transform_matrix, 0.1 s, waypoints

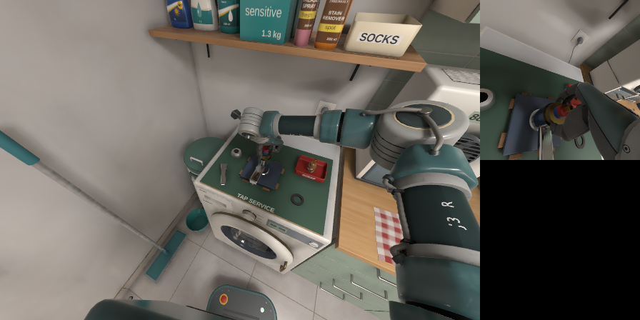R 597 4 134, -1 1 -100, 77 -64 -2, 39, tips 14 20 124, 24 75 125, 6 74 125, -10 41 57, -22 41 52. Base. Head 12 48. Camera 131 14 602, 65 13 -75, 20 -98 0
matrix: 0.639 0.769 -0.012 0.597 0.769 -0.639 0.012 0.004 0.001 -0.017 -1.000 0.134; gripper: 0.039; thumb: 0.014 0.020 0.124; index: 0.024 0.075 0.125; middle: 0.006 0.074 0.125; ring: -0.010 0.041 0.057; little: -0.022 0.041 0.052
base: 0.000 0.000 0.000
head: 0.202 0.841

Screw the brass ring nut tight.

matrix: 0.999 -0.036 -0.003 0.599 -0.036 -0.999 0.001 0.004 -0.003 0.000 -1.000 0.135; gripper: 0.024; thumb: 0.017 0.045 0.118; index: 0.023 0.063 0.123; middle: 0.006 0.064 0.122; ring: -0.011 0.043 0.056; little: -0.021 0.042 0.051
base: 0.000 0.000 -0.001
head: 0.196 0.839
